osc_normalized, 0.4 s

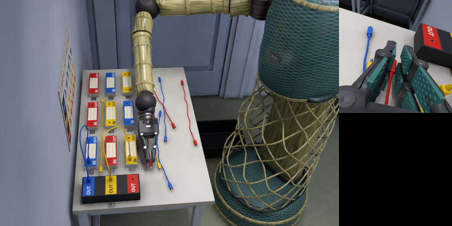R 809 -18 54, 43 79 -43, 88 -48 0, 11. Camera 1385 810 1219, -46 -58 -68, -81 59 4

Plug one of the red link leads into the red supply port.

[0.106, 0.373, 0.136, -0.371, 0.134, 0.382, 1.00]
